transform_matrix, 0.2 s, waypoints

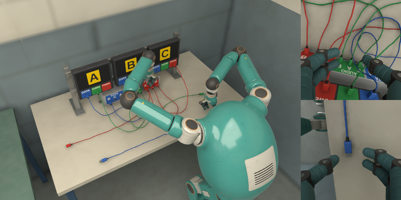R 287 -83 876, 2 -11 -99, 100 8 1, 40, tips 0 -29 145, 12 28 146, -12 27 147. L 557 218 1002, 12 4 -99, -26 97 0, 38, tips 0 28 145, 12 -27 146, -12 -27 146. Base. Camera -540 763 2087, 63 -33 -70, -48 -88 -2
right matrix: -0.076 0.997 0.020 0.287 0.991 0.078 -0.107 -0.083 -0.109 0.012 -0.994 0.876; gripper: 0.040; thumb: 0.000 -0.029 0.145; index: 0.012 0.028 0.146; middle: -0.012 0.027 0.147
left matrix: -0.958 -0.259 0.124 0.557 -0.256 0.966 0.036 0.218 -0.129 0.003 -0.992 1.002; gripper: 0.038; thumb: 0.000 0.028 0.145; index: 0.012 -0.027 0.146; middle: -0.012 -0.027 0.146
base: 0.000 0.000 0.000

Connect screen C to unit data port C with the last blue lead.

right matrix: -0.074 0.997 0.019 0.286 0.991 0.075 -0.107 -0.083 -0.109 0.011 -0.994 0.876; gripper: 0.039; thumb: 0.000 -0.029 0.146; middle: -0.012 0.028 0.147
left matrix: -0.906 -0.408 0.112 0.514 -0.405 0.913 0.048 0.264 -0.121 -0.002 -0.993 0.992; gripper: 0.040; middle: -0.012 -0.028 0.147
